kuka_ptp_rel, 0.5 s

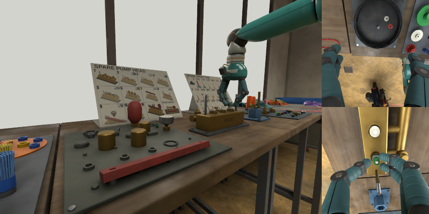R joints 82 114 -56 84 110 -84 -4, 453 -587 90, 5 0 -100, 100 0 5, 15, tips 0 -17 146, 12 15 147, -12 16 147. L joints 65 129 -28 101 -56 91 -80, 400 484 192, 0 0 -100, 0 -100 0, 126, tips 0 75 145, 12 -74 147, -12 -74 147. Torso joints 307. Base. Head -34 6. Camera 162 -52 126, 82 -56 -10, -57 -82 0

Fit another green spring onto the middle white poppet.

R: PTP_REL {A1 3.24, A2 -4.74, A3 5.90, A4 3.33, A5 -3.50, A6 -6.30, A7 -5.30}
R: GRIP(16.7)
R: SET_thumb({thumb_x 0.0, thumb_y -1.9, thumb_z 0.0})
R: SET_index({index_x 0.0, index_y 1.7, index_z 0.0})
R: SET_middle({middle_x 0.0, middle_y 2.5, middle_z 0.0})
